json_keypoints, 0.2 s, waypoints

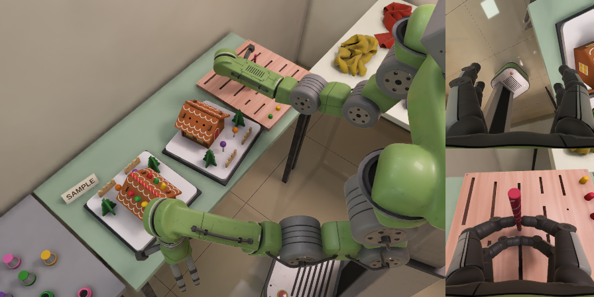R 538 -471 38, -20 -68 -70, -96 29 0, 5, tips 18 -12 130, 18 9 131, -18 6 129, -18 -6 129. L 460 337 136, 0 0 -100, 74 -67 0, 126, tips 18 74 147, 18 -74 147, -18 -74 147, -18 74 147. Base. Camera 236 586 1100, 21 -52 -83, -92 -38 0
{"right": {"points": [562.1, -389.2, 122.3, 549.3, -474.6, 38.1, 525.8, -467.4, 37.9], "thumb": [18.3, -11.9, 130.5], "index": [18.4, 8.6, 130.7], "middle": [-18.4, 6.2, 129.3], "ring": [-18.4, -5.9, 129.3]}, "left": {"points": [460.3, 337.1, 255.5, 514.2, 287.6, 135.6, 406.1, 385.8, 135.4], "thumb": [18.4, 74.0, 146.6], "index": [18.4, -74.1, 146.5], "middle": [-18.4, -74.1, 146.5], "ring": [-18.4, 74.1, 146.5]}, "base": [0.0, 0.0, 0.000]}

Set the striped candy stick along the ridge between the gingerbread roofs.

{"right": {"points": [562.3, -389.4, 134.3, 547.2, -474.2, 50.1, 528.1, -468.4, 50.0], "thumb": [18.3, -7.9, 128.2], "index": [18.4, 2.5, 127.4], "middle": [-18.4, 2.0, 127.1], "ring": [-18.4, -1.7, 127.3]}, "left": {"points": [460.2, 337.2, 255.5, 514.1, 287.7, 135.6, 406.0, 386.0, 135.4]}}
